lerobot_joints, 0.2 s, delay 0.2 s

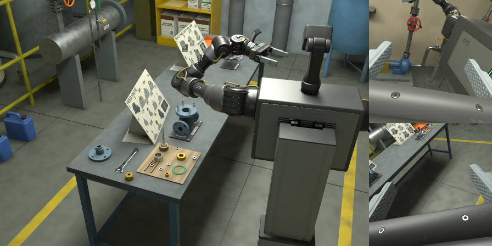R joints 91 124 -63 123 -35 38 -82, 336 -520 1393, 82 49 -29, 50 -86 -4, 110. L joints 66 47 -30 124 -42 45 -80, 361 109 1421, -36 -93 -7, -93 36 5, 110. Torso joints 870. Base. Camera -1244 146 2118, 81 20 -55, 23 -97 0
{"right_j1.pos": 90.8, "right_j2.pos": 124.4, "right_j3.pos": -62.5, "right_j4.pos": 122.9, "right_j5.pos": -34.7, "right_j6.pos": 37.6, "right_j7.pos": -81.9, "right_grip.pos": 100, "left_j1.pos": 66.2, "left_j2.pos": 46.5, "left_j3.pos": -30.4, "left_j4.pos": 124.5, "left_j5.pos": -41.7, "left_j6.pos": 45.4, "left_j7.pos": -80.1, "left_grip.pos": 100, "t1.pos": 870.0, "forward.pos": 0.0, "left.pos": 0.0, "turn_left.pos": 0.0}

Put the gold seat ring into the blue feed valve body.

{"right_j1.pos": 90.9, "right_j2.pos": 124.6, "right_j3.pos": -62.4, "right_j4.pos": 123.2, "right_j5.pos": -34.7, "right_j6.pos": 37.5, "right_j7.pos": -81.7, "right_grip.pos": 100, "left_j1.pos": 66.1, "left_j2.pos": 46.7, "left_j3.pos": -30.2, "left_j4.pos": 124.7, "left_j5.pos": -41.5, "left_j6.pos": 45.5, "left_j7.pos": -80.0, "left_grip.pos": 100, "t1.pos": 870.0, "forward.pos": 86.2, "left.pos": 8.6, "turn_left.pos": 11.7}
